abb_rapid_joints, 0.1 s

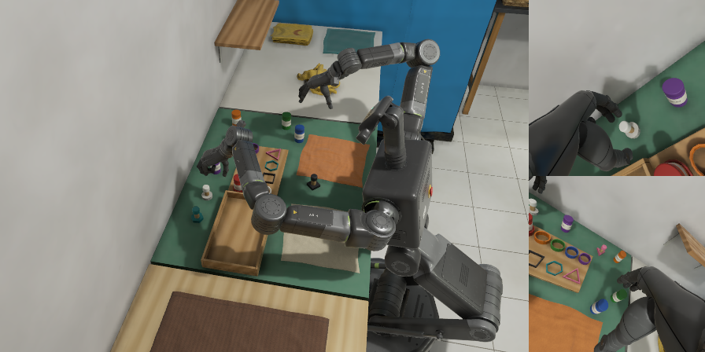R joints 11 128 36 119 111 -68 49, 435 -256 249, 0 0 -100, 100 0 0, 96, tips 15 -12 123, 21 106 124, 4 106 125, -13 107 122, -28 104 102. L joints 115 23 -85 74 65 -84 62, 685 117 122, -1 0 -100, -98 -19 1, 52, tips 15 -13 124, 24 -80 125, 6 -80 125, -10 -41 66, -21 -39 60. Torso joints 135. Base. Camera 33 1166 1327, 28 -65 -71, -92 -39 -1
T_ROB_R: MoveAbsJ [11.1,128.3,36.1,119.2,111.4,-68.1,49.2], vmax, fine, tool0;
T_ROB_R: g_MoveTo 96.0;
T_ROB_R: Set_thumb [14.9,-12.0,123.1];
T_ROB_R: Set_index [21.1,105.6,124.2];
T_ROB_R: Set_middle [3.9,106.3,125.3];
T_ROB_R: Set_ring [-12.6,106.7,121.6];
T_ROB_R: Set_little [-28.2,104.3,102.2];
T_ROB_L: MoveAbsJ [114.7,23.3,-85.3,74.4,64.9,-83.9,61.8], vmax, fine, tool0;
T_ROB_L: g_MoveTo 51.8;
T_ROB_L: Set_thumb [14.8,-13.2,124.4];
T_ROB_L: Set_index [24.0,-80.2,125.1];
T_ROB_L: Set_middle [5.9,-79.8,125.0];
T_ROB_L: Set_ring [-9.7,-40.7,66.2];
T_ROB_L: Set_little [-21.4,-38.9,59.7];
Set_torso [135.2];
Set_base [0.0,0.0,0.0];

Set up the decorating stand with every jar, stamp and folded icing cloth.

T_ROB_R: MoveAbsJ [11.2,128.3,36.2,119.2,111.4,-68.2,49.2], vmax, fine, tool0;
T_ROB_L: MoveAbsJ [112.7,22.6,-85.3,67.4,63.8,-79.8,56.6], vmax, fine, tool0;
T_ROB_L: g_MoveTo 51.9;
T_ROB_L: Set_thumb [14.7,-13.3,124.4];
T_ROB_L: Set_index [23.3,-79.7,125.2];
T_ROB_L: Set_middle [5.9,-79.9,125.0];
T_ROB_L: Set_ring [-9.8,-40.8,66.3];
T_ROB_L: Set_little [-21.2,-38.8,59.8];
